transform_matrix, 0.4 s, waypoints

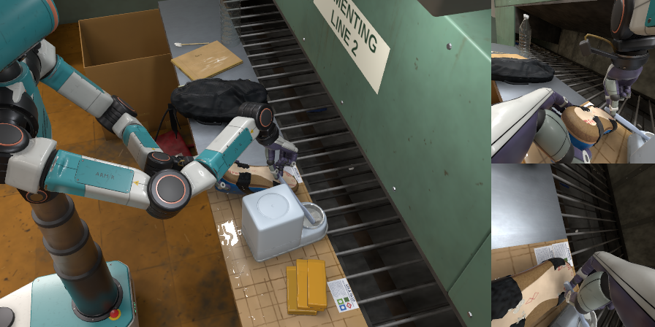R 660 -132 80, -11 -46 -88, 87 39 -31, 0, tips 14 41 122, 17 59 122, 7 36 81, -8 29 67, -17 31 59. L 525 -101 81, 72 -39 -57, -47 -88 0, 71, tips 15 -6 122, 22 -95 122, 4 -87 123, -12 -84 120, -28 -85 106. Camera 340 -956 1107, 17 64 -75, 97 -25 1
right matrix: -0.482 0.870 -0.109 0.660 0.802 0.387 -0.456 -0.132 -0.354 -0.307 -0.883 0.080; gripper: 0.000; thumb: 0.014 0.041 0.122; index: 0.017 0.059 0.122; middle: 0.007 0.036 0.081; ring: -0.008 0.029 0.067; little: -0.017 0.031 0.059
left matrix: 0.505 -0.474 0.721 0.525 -0.275 -0.880 -0.387 -0.101 0.818 -0.003 -0.575 0.081; gripper: 0.071; thumb: 0.015 -0.006 0.122; index: 0.022 -0.095 0.122; middle: 0.004 -0.087 0.123; ring: -0.012 -0.084 0.120; little: -0.028 -0.085 0.106

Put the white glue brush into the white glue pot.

right matrix: -0.409 0.905 -0.113 0.670 0.909 0.395 -0.130 -0.139 -0.073 -0.156 -0.985 0.127; thumb: 0.014 0.050 0.119; index: 0.018 0.053 0.121; middle: 0.007 0.035 0.077; ring: -0.008 0.030 0.066; little: -0.016 0.031 0.059
left matrix: 0.506 -0.473 0.721 0.526 -0.272 -0.881 -0.388 -0.102 0.819 0.000 -0.574 0.081; gripper: 0.057; thumb: 0.016 -0.021 0.120; index: 0.021 -0.079 0.124; middle: 0.004 -0.084 0.123; ring: -0.012 -0.083 0.120
